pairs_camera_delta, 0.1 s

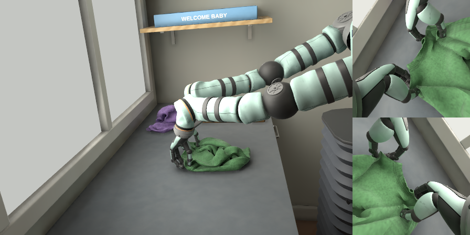R 60 108 1172, 42 85 31, -91 41 8, 27, tips 13 20 105, 18 59 105, 3 59 105. L 35 155 1043, 37 92 12, 75 -22 -62, 9, tips 14 -31 102, 18 -52 104, 4 -54 104. Base. Camera 1290, -9 -94 -32

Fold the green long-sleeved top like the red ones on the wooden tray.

R: position x=+0 y=-3 z=-1 rotation rx=-0.2 ry=-0.1 rz=+0.4 grip=-1 thumb thumb_x=+0 thumb_y=+0 thumb_z=+0 index index_x=+0 index_y=+0 index_z=+0 middle middle_x=+0 middle_y=+0 middle_z=+0 | L: position x=-1 y=-3 z=-1 rotation rx=+0.3 ry=-0.2 rz=+0.5 grip=+5 thumb thumb_x=-1 thumb_y=+4 thumb_z=+1 index index_x=+0 index_y=-1 index_z=+1 middle middle_x=+0 middle_y=+0 middle_z=+1
